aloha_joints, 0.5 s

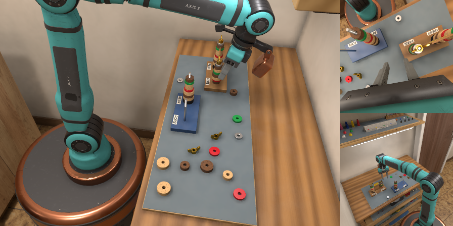R joints -7 1 103 6 93 20, 590 92 129, -30 6 -95, 23 97 -1, 40. Camera 496 -712 712, -8 70 -71, 99 12 0
[-0.130, 0.017, 1.801, 0.103, 1.615, 0.357, 0.36]

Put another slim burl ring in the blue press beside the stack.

[-0.162, 0.182, 1.746, 0.103, 1.631, 0.236, 0.36]
